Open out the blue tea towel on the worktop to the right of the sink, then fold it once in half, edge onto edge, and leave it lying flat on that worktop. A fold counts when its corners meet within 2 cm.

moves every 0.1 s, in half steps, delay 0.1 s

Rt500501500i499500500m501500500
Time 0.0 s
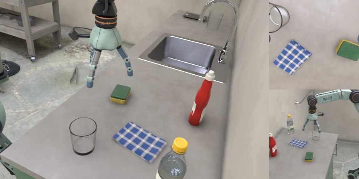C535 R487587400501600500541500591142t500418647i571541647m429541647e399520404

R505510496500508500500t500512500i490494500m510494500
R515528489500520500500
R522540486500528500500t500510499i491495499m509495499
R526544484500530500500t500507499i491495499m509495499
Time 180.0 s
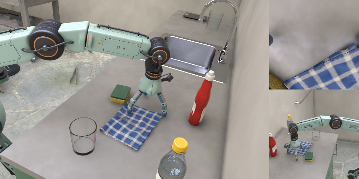C535 R528635422499600508500508400142t500422646i570540646m432539647e442570413

Ri498499501
R500494500
R499486503i497499501
R499482503
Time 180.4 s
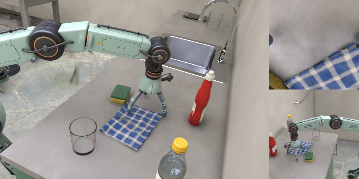C535 R528635422499600508500508400141t500422646i569540646m432539647e442570413

R501484502
R500490500
hold
hold
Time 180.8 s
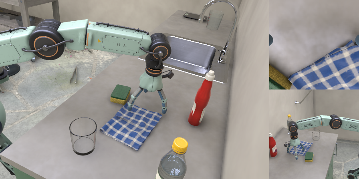C535 R528632423499600509500509400140t500422646i567539647m432539647e442569413

hold
R494488502501494502500t500505500i496497500m504498500
R491480504501490502500
R493484503t500504500i496498500m504498500
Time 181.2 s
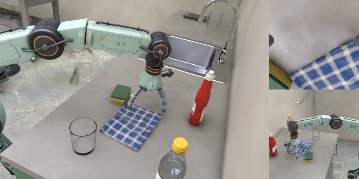C535 R527630423498600509503509400134t500425646i565538647m435538647e441569413

Rt500503500i496498500m504498500
Rm504498500
Rt500502500m503498500
Rt500499500i499499500m501499500
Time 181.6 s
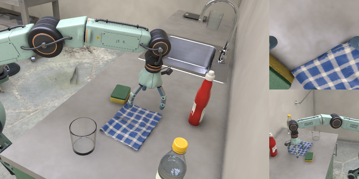C535 R526629423498600509504509401124t500429647i560535647m440535647e441567413

R500502500t500506501i490494501m510494501
R500514500t500503501i496497501m504497501
R499526498t500511501i487493501m513493501
R499526498t500498499i505503499m495503499
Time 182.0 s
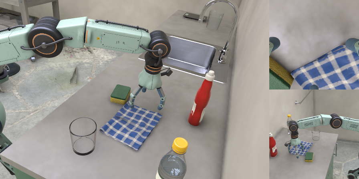C535 R526631423498600509504509401112t500433647i555531648m446531648e441568413

R499520498
R499516498
R499512498
hold
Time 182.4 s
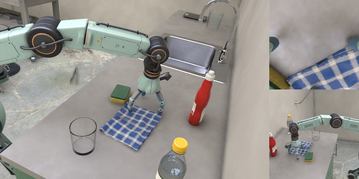C535 R526635423498600509504509400120t500431646i558533647m442534647e441567413

R502506499500498500500
R502506499i502502500
R500506500501500502500
R498506501t500496500i506504499m496502500
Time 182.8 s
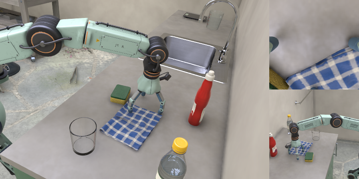C535 R526635423499600508505508400120t500431646i558534647m441534647e440566413

R495506504502504504500i508505499m495503500
R492506508502506504500i508505499m496502500
Rt500499500i507504499
R496504502501502502500
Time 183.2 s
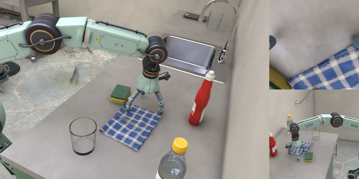C535 R525635424499600509503509400132t500427646i565538646m436537647e440565413

Ri502501500
R500504500
Ri499500501
R500502500i498500501
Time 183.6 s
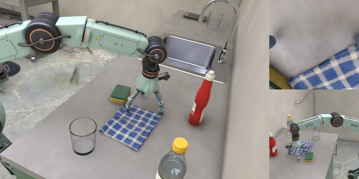C535 R525635424499600509502509400134t500427646i567539646m436537647e440564413

R501490502i498499501
R498474505i497499500
R486454504
R474440500i498499500
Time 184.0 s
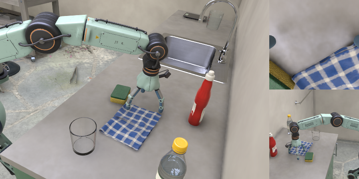C535 R525631424498600509502509400132t500427646i565538647m436537647e440564413

R471444499
R478458499
R487476499
hold
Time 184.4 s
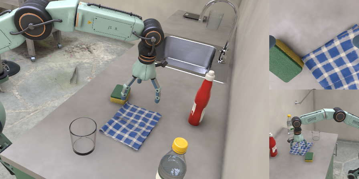C535 R520620424498600509502509400131t500427646i564537647m436537647e434554413

hold
hold
hold
R491478499t500494500i505503500m495503500
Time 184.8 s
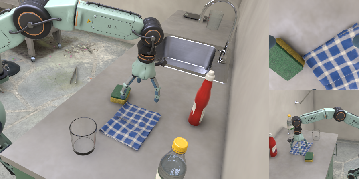C535 R519620424498600509502509400131t500427646i564537647m436537647e434553413

R478454499t500491500i507504500m493504500
R461434495
R447422494498500501500
R433424492496500500500
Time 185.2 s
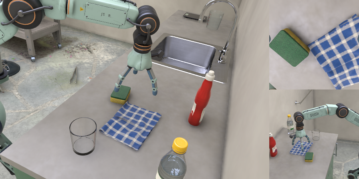C535 R513609424498600509502509400142t500418646i571541646m429541647e429545412

R422432490493500499500
R416438488491500499500
R421444488491500499500
R438458492493500499500
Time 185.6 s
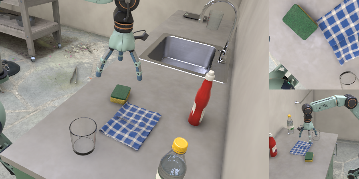C535 R496594422500600503502503400142t500418646i571541647m429541647e412528410

R455470496496500500500
R477484497
hold
hold
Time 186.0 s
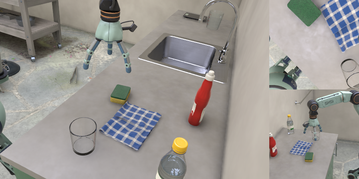C535 R488589421501600501502501400142t500418646i571541647m429541647e401521409

R500500500
hold
hold
hold
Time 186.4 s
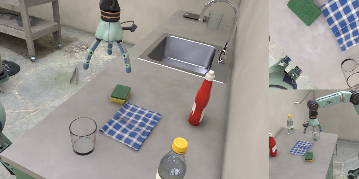C535 R488589421500600501502501400142t500418646i571541647m429541647e401521409

hold
hold
hold
hold
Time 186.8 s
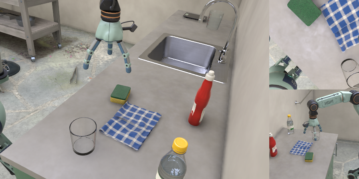C535 R488589421500600501502501400142t500418646i571541647m429541647e402521409

hold
hold
hold
hold
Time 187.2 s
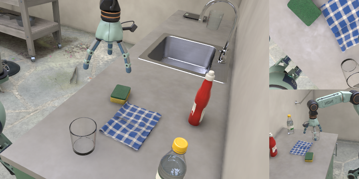C535 R488589421500600501502501400142t500418646i571541647m429541647e402521409

hold
hold
hold
hold
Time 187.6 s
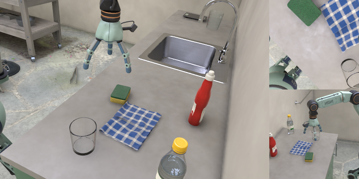C535 R488589421500600501502501400142t500418646i571541647m429541647e402521409

done
